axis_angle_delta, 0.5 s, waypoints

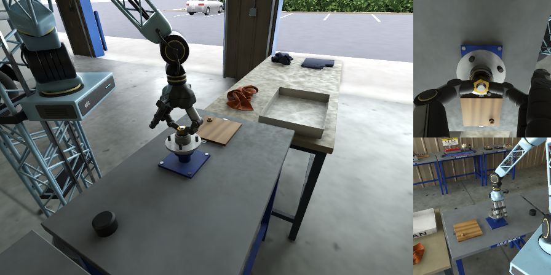R 555 -165 142, 0 0 -100, -87 50 0, 25, tips 0 -27 157, 30 113 167, 0 21 159, -30 115 165. Camera 666 -818 545, -3 83 -55, 100 2 -2

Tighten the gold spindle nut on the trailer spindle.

position: -0.1 0.1 0.0; rotation: 0.00 0.00 -1.00 57.6; gripper: 1.0; thumb: 0.0 1.6 -0.8; index: 0.0 -0.4 0.3; middle: 0.0 -2.5 -1.5; ring: 0.0 -1.3 0.8
